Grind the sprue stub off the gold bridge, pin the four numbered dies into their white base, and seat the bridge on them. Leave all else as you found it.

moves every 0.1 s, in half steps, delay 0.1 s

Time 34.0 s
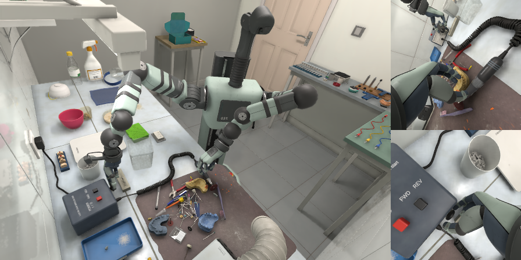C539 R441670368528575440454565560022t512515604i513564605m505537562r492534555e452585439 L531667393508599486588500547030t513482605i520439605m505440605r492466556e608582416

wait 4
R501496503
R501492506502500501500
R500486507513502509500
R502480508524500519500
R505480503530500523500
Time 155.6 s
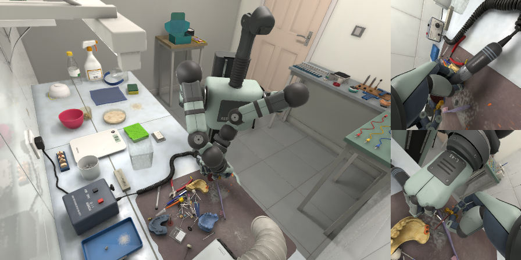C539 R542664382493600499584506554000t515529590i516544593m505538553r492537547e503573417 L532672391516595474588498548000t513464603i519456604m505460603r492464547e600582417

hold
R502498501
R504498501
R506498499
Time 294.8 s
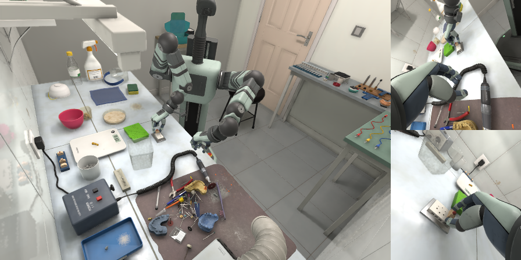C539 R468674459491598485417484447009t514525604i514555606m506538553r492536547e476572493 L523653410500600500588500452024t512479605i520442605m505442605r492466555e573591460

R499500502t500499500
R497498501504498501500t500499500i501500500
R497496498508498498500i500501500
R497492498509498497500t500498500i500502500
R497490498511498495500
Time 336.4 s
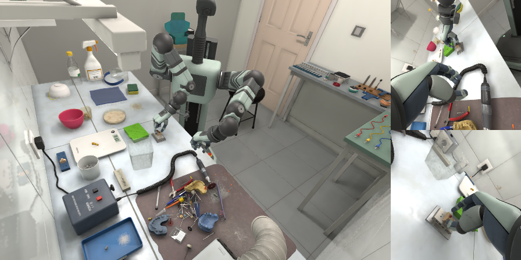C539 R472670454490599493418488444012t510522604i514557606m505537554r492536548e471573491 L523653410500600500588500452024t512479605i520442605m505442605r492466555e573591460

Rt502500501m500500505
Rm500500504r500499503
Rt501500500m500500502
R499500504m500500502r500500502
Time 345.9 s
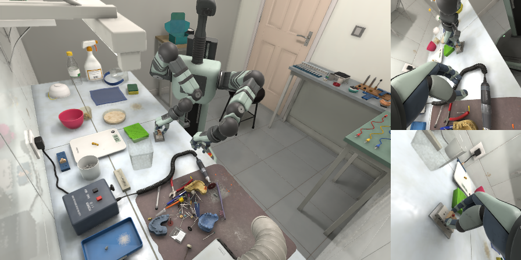C539 R472673454483598507407486467009t513524604i513553605m506538553r492536547e478580486 L523654410500600500588500452024t512479605i520442605m505442605r492466555e573591460

R499500502500502500500
R499500502500504500500e497510491
R499500502498506499500e495510489
R498502503498506499500e496508492
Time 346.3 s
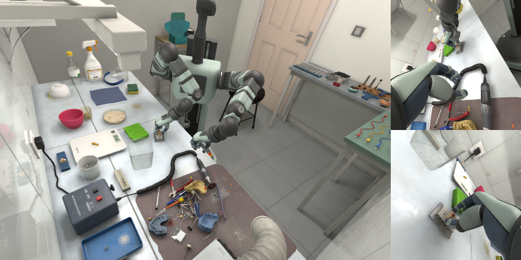C539 R472673454483598507406486468009t513524604i513553605m506538553r492536547e478581485 L523653410500600500588500452024t512479605i520442605m505442605r492466555e573591460

R498502503500506500500
R498502503500506500500
hold
hold
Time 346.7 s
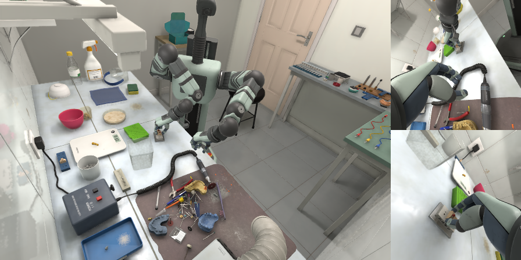C539 R472673454483598507405486472009t512524604i513553605m506538553r492536547e477582485 L523654410500600500588500452024t512479605i520442605m505442605r492466555e573591460

R498502503498502499500t503520493i504480492
Rt503524491i504476490e505498503
R496504502498502499500t503525490
R497504501497502498500i502475489
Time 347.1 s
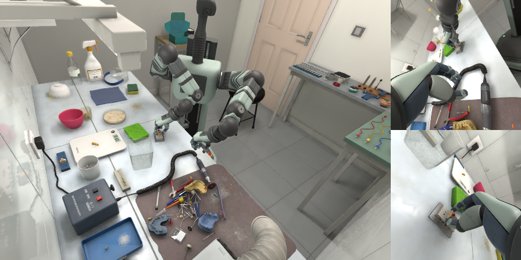C539 R472673454484598507405486474008t512525604i516553606m506538553r492536547e477581485 L523654410500600500588500452024t512479605i520442605m505442605r492466555e573591460

R496504499497502498500
R494504501497502498500
Rt505525490
hold
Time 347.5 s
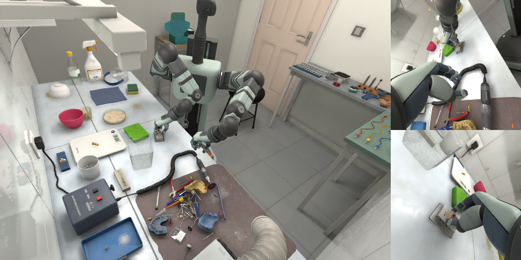C539 R472673454485599505404487476008t511525604i513553605m506537553r492536547e477581485 L523654410500600500588500452024t512479605i520442605m505442605r492466555e573591460

hold
R496506502t505527489i505474488
hold
R496508502
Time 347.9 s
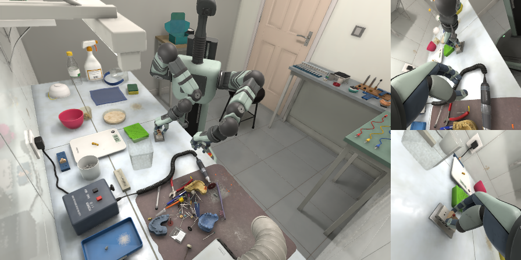C539 R472673454485599505404487476008t512525604i513553605m506537553r492536547e477581485 L523653410500600500588500452024t512479605i520442605m505442605r492466555e573591460

R496510502t505528488
hold
hold
hold
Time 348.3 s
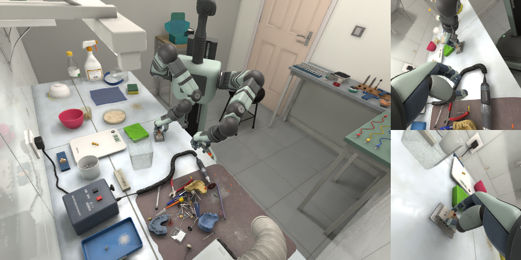C539 R472674454485599504404487476008t512525604i513553605m506537553r492536547e477581485 L523653410500600500588500452024t512479605i520442605m505442605r492466555e573591460

hold
R499506502e490516486
Re484520481
R499504502501500503500
R501500503497500508500
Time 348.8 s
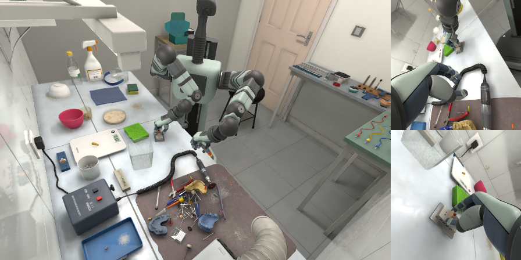C539 R472674454485599505404487476008t512525604i513553605m506537553r492536547e475583483 L523654410500600500588500452024t512479605i520442605m505442605r492466555e573591460

R501498503496494509500t506527489
R498498503498484506500
R498498503499474502500e506486512
R498500503500470500500
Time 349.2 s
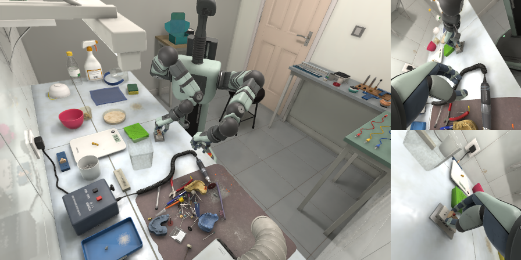C539 R472674454480598502406482472008t513525604i513553605m506537553r492536547e477583483 L523654410500600500588500452024t512479605i520442605m505442605r492466555e573591460

R499500502500468500500
R499500502500466500500
R499500502500470500500t501527489e496486512
R499500502500478500500
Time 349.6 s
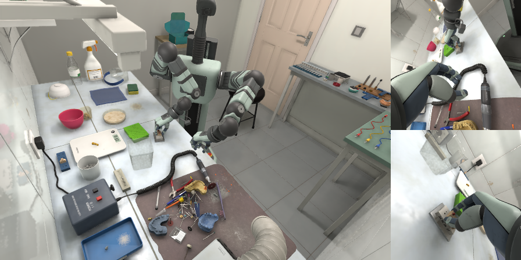C539 R472674454480598498415482451008t517525604i513553605m506537553r492536547e477580486 L523653410500600500588500452024t512479605i520442605m505442605r492466555e573591460

R499500502500486500500e506490509
Rt498527488
hold
hold
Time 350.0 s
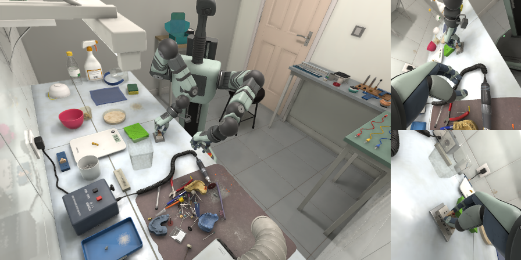C539 R472674454480598496421482442008t517525604i513553605m506537553r492536547e477577488 L523653410500600500588500452024t512479605i520442605m505442605r492466555e573591460

hold
hold
Rt498526489i505473487
Rt498522492i504477491
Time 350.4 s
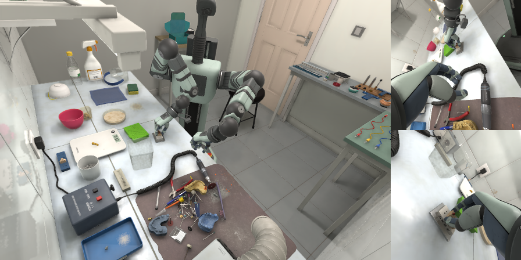C539 R472674454480598496421482442008t516525604i513553605m506537553r492536547e477577488 L523654410500600500588500452024t512479605i520442605m505442605r492466555e573591460

R498500503498508496500t499509498i501491498
R498500503496518492500t501500500i499500500e499498502
R497498501495522489500t501500500i499500500
R497498501495524489500t501499500i500500499e498494506
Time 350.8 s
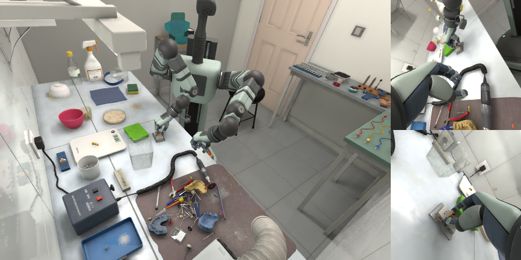C539 R472674454483598495417483447009t515524605i513554606m506537553r492536547e477577488 L523654410500600500588500452024t512479605i520442605m505442605r492466555e573591460

R499494502497520491500i500500499
R499490502497514493500t501498499i500502499
R501488503498508496500t501497499i500503500
R501486503
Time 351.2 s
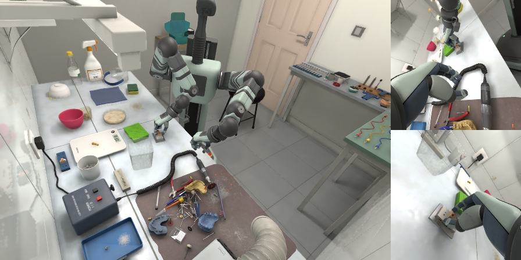C539 R472673454488599495410487459012t516522605i512556605m506537553r492536547e476575490 L523653410500600500588500452024t512479605i520442605m505442605r492466555e573591460

R501486503t499499500i500501500m500499502r500499502
R499488502t498500500m500500505r500499504
Rt497501500m500500505r500500505
Rm500500505r500499505
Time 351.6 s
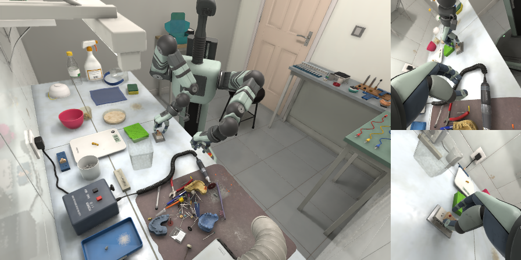C539 R472670454489599495409488461015t515520604i513558605m506537555r492535548e475574491 L523653410500600500588500452024t512479605i520442605m505442605r492466555e573591460

Rm500500505r500499504
Rr500499504
Rm499500503
R501498503500496500500t499503500i500496500
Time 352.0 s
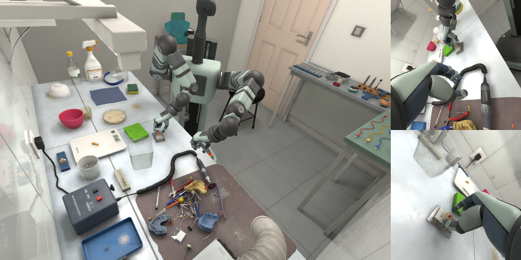C539 R472670454489599495409488461014t513521604i513558605m506537561r492534554e475574491 L523654410500600500588500452024t512479605i520442605m505442605r492466555e573591460

R501498503500494500500
R499498504500494500500i500496500
R499500504t500503500i500496500
Ri500496500
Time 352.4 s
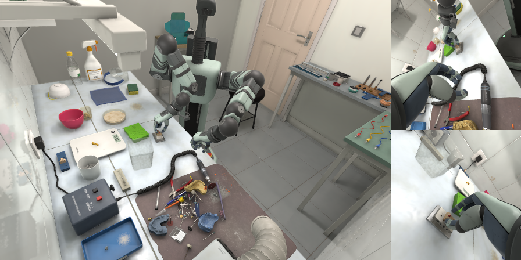C539 R472670454489599495410488458010t513523604i513555605m505537562r492534555e475573491 L523654410500600500588500452024t512479605i520442605m505442605r492466555e573591460

Rt500503500i500496500
R497502501t500503500i501495500
R496506499i501495500
R494508501t500503500i501495500
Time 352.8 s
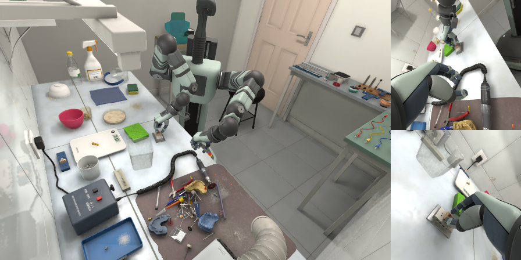C539 R472670454489599495410488457005t513526604i513551605m505537562r492534555e475573491 L523654410500600500588500452024t512479605i520442605m505442605r492466555e573591460

R494508501t500503500i500498500
R496506502t500501500i500497499
Rt500505498i501493497m500500499r500500499
Ri501492497m501500498r500500498
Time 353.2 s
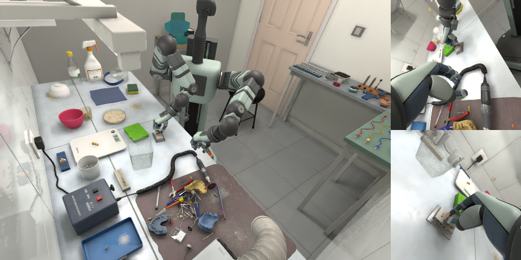C539 R472671454489599494410487457001t513528604i513548606m505537562r492534555e475574490 L523653410500600500588500452024t512479605i520442605m505442605r492466555e573591460

R498504503
Ri501494498m500500498r500500498
R499508504
R499512504
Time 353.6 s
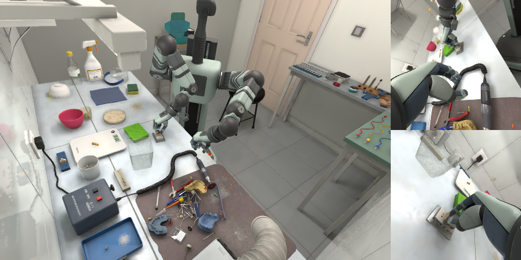C539 R471671453489599494410487457000t513529603i514546605m506537560r492534553e475574490 L523654410500600500588500452024t512479605i520442605m505442605r492466555e573591460

R501516506
R503518507
hold
Rt501503500i502491497m500500499
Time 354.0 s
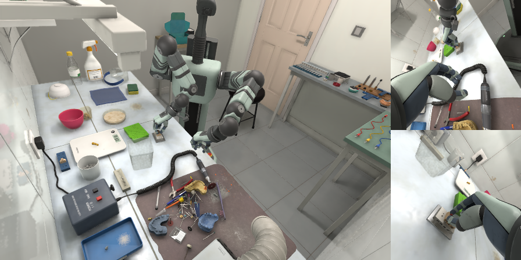C539 R472672454488599493410487458000t513531602i513548605m505537560r492534553e475575490 L523653410500600500588500452024t512479605i520442605m505442605r492466555e573591460

Rt501504499i502489496r500500499
hold
Rt501506498i502487495m500500498
R502518504t501507498i502486495r500501499
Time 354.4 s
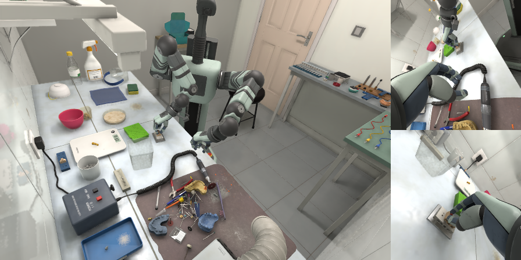C539 R472672454488599493410487458000t513531602i514549606m505537559r492534552e475575490 L523653410500600500588500452024t512479605i520442605m505442605r492466555e573591460

R505518506t501509498i502485494
R507518507t501510497i502484493m500500499r500501499
R507520507t502510497i503483493r500500499
Rt501504499i502488496
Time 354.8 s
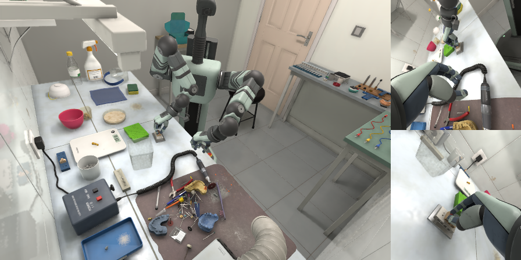C539 R472672454488599493410486458000t512533602i513549605m505537557r492535551e476575490 L523653410500600500588500452024t512479605i520442605m505442605r492466555e573591460

R505520506t501500500i501492497
hold
Rm500500501r500500501
Ri501491498
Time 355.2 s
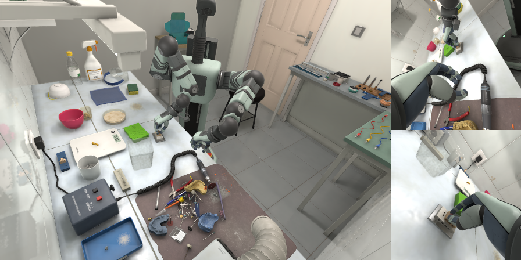C539 R472672454488599493410486458000t512533602i513549605m505537557r492535550e477575490 L523653410500600500588500452024t512479605i520442605m505442605r492466555e573591460

R501514506t501497501i501495499m500500502r500499502
R499508504t500490502i500504500m500500502r500499503
R498502503t500486502i500511500r500499504
R497496501t499487501i499512500m500500502
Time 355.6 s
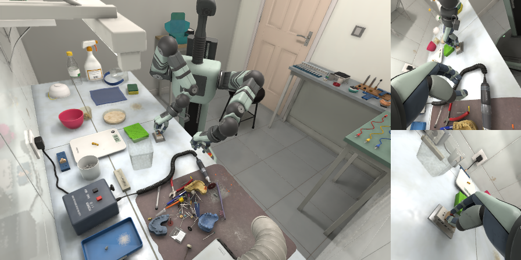C539 R472672454488599494410487458003t513528604i513550605m505537559r492534553e476575490 L523654410500600500588500452024t512479605i520442605m505442605r492466555e573591460

R496486499t500492501i499511500m500500502
R493476500i499504500
R483462496m500500502
R469452486501498498500i500499500
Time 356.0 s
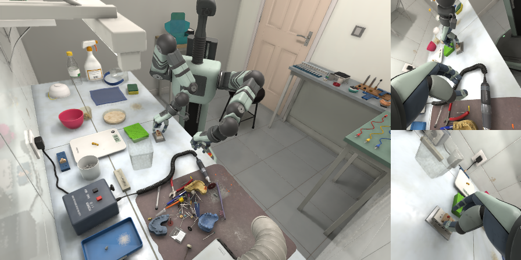C539 R472670453489599495410487457020t512518605i513562605m505537561r492534555e475573491 L523653410500600500588500452024t512479605i520442605m505442605r492466555e573591460

R439462468502496497500
R414480455502494497500
R400494448502494497500
R399500445502494497500
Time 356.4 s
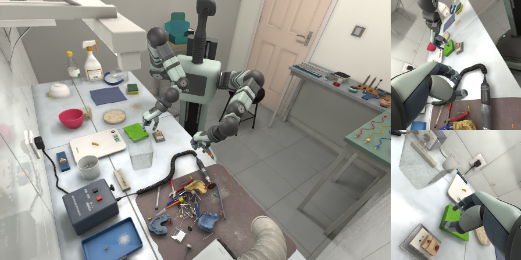C539 R458663446491600496412490454020t513517605i513562605m505537562r492534555e464569494 L523653410500600500588500452024t512479605i520442605m505442605r492466555e573591460

R399500445501494496500
R401500446499494497500
R400500448499494497500
R400502448502492497500
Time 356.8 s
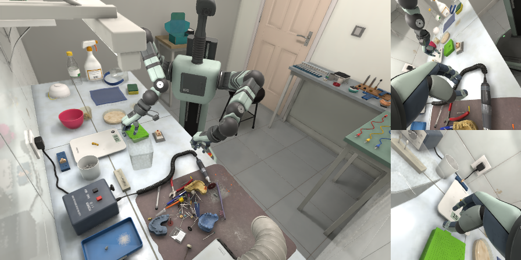C539 R437663434494600497413493451020t513517605i513562605m505537562r492534555e449570494 L523653410500600500588500452024t512479605i520442605m505442605r492466555e573591460

R401502446502492497500
R401502446502494497500
R401500446499494497500
R401500446499492497500
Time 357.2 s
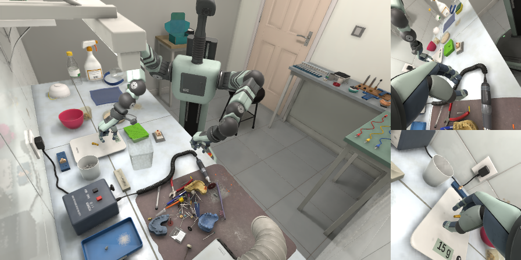C539 R416664423497600499416496447020t513517605i513562605m505537562r492534555e437575493 L522653410500600500588500452024t512479605i520442605m505442605r492466555e573591460

R401500446502492497500
R404502446502494497500
R407504445499494497500
R411508449499494497500
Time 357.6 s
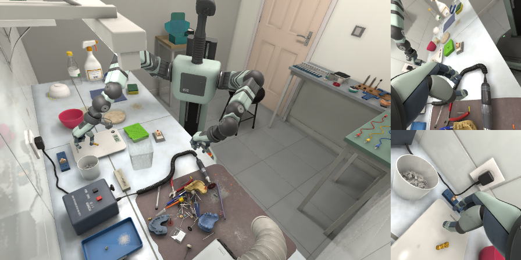C539 R395664412499600500418499442020t513517605i513562605m505537562r492534555e430584489 L522653410500600500588500452024t512479605i520442605m505442605r492466555e573591460

R422518454
R437526457
R459528467
R475526480
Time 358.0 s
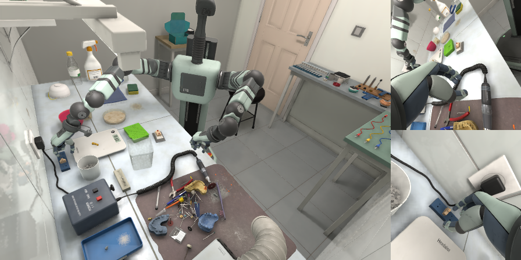C539 R380669402500600501420501441020t513517605i513562605m505537562r492534555e427599481 L522653410500600500588500452024t512479605i520442605m505442605r492466555e573591460

R488514492
hold
hold
R502498504
